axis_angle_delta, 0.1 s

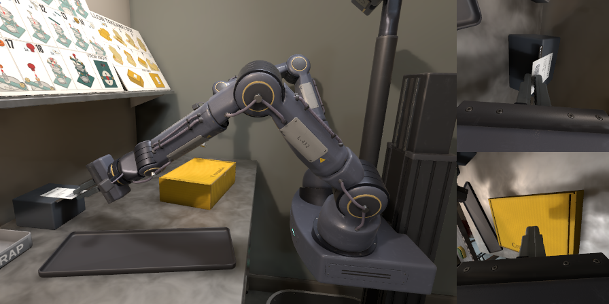R 504 -126 152, 20 52 -83, -16 -82 -55, 0. L 753 224 79, 88 -2 -48, 48 -1 88, 5. Base. Camera 290 839 365, 12 -96 -24, -99 -13 3

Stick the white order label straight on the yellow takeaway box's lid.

right position: 0.0 0.0 0.0
left position: 0.0 0.0 -0.2; rotation: -0.07 1.00 0.03 0.3; gripper: 0.4
base: 0.0 0.0 0.0
